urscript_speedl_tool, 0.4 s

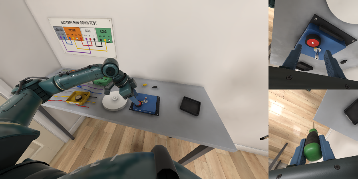R 410 146 115, 0 100 -1, -42 1 91, 29. L 12 343 330, 49 87 5, -7 -1 100, 52. Base. Camera 1242, 0 65 76, 100 0 0

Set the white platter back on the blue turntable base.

speedl(in_tool([0.000, 0.000, 0.000, 0.00, 0.00, 0.00]), a=5) # right
rq_move(255) # right
speedl(in_tool([0.156, 0.101, -0.117, 0.12, 0.77, 0.35]), a=5) # left
rq_move(128) # left
set_base([0.000, 0.000, 0.000])
